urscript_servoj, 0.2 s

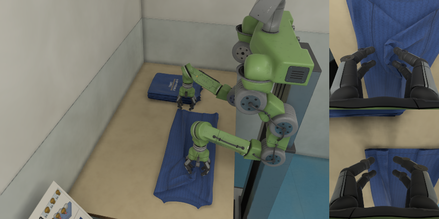R joints 20 -38 62 83 128 137 -71, 362 -304 66, 0 0 -100, -100 1 0, 40, tips 18 -28 146, 18 28 146, -18 28 146, -18 -28 146. L joints -2 -55 42 120 129 136 -50, 244 193 68, 1 0 -100, 100 -1 1, 41, tips 18 28 147, 18 -28 146, -18 -28 146, -18 28 147. Torso joints 726. Base. Camera 230 1113 1130, 15 -78 -61, -98 -19 1
servoj([0.3562, -0.6611, 1.0815, 1.4539, 2.2381, 2.3854, -1.2464]) # right
rq_move(174) # right
set_thumb([0.018, -0.028, 0.146]) # right
set_index([0.018, 0.028, 0.146]) # right
set_middle([-0.018, 0.028, 0.146]) # right
set_ring([-0.018, -0.028, 0.146]) # right
servoj([-0.0313, -0.9616, 0.7349, 2.0976, 2.2479, 2.3722, -0.8650]) # left
rq_move(173) # left
set_thumb([0.018, 0.028, 0.147]) # left
set_index([0.018, -0.028, 0.146]) # left
set_middle([-0.018, -0.028, 0.146]) # left
set_ring([-0.018, 0.028, 0.147]) # left
set_torso([0.726])
set_base([0.000, 0.000, 0.0000])

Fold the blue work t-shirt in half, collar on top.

servoj([0.3568, -0.6967, 1.1710, 1.4416, 2.1742, 2.4723, -1.3105]) # right
set_index([0.018, 0.029, 0.146]) # right
servoj([-0.0293, -0.9882, 0.8138, 2.0962, 2.1706, 2.4773, -0.9438]) # left
set_thumb([0.018, 0.029, 0.147]) # left
set_ring([-0.018, 0.028, 0.146]) # left
